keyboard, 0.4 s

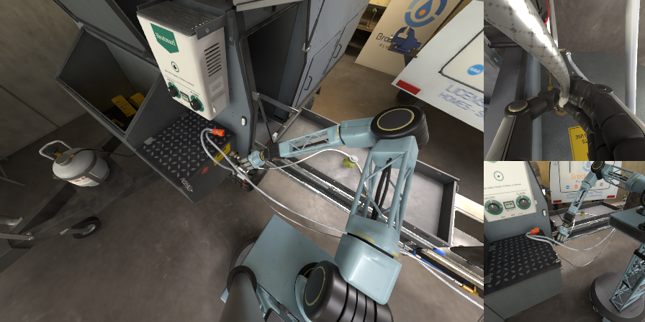R 18 915 538, -59 77 24, -57 -19 -80, 8, tips 0 -18 174, 30 -7 171, 0 14 179, -30 10 178. Base. Camera 1852, 0 86 51, 100 0 0

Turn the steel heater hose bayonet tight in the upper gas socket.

> a1 z23 thumb 0 -31 12 index 0 24 5 middle 0 24 6 ring 0 26 5 B 0 0 -0.1
